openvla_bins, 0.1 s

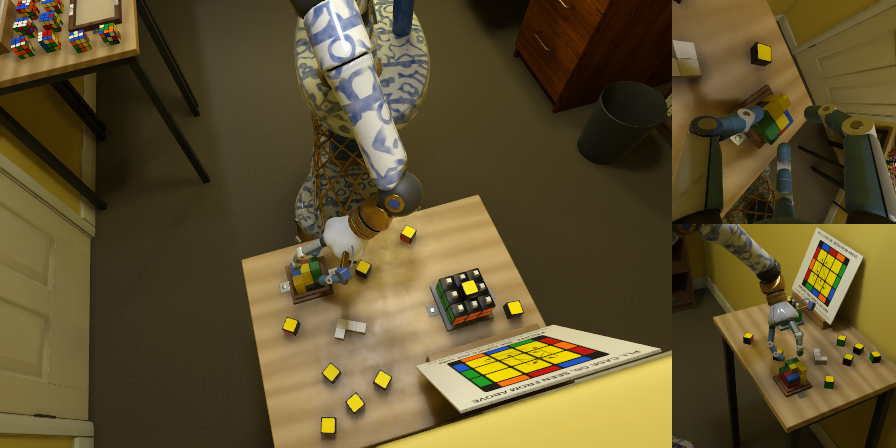R -46 81 841, -60 52 61, -62 -78 5, 54, tips 0 -35 147, 30 17 146, -31 18 147. Camera 879, -7 -47 -88

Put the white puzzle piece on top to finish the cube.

128 128 127 128 128 128 97 128 128 128 128 128 128 128 128 128
